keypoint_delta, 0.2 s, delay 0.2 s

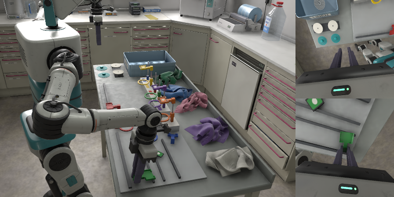R -19 709 680, -16 99 -7, 37 -1 -93, 16. L -281 483 1542, 0 100 0, 24 0 -97, 24. Base. Camera 738, 2 49 87, 100 -3 0

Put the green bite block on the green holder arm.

R499491501507500485495500514 B500500500
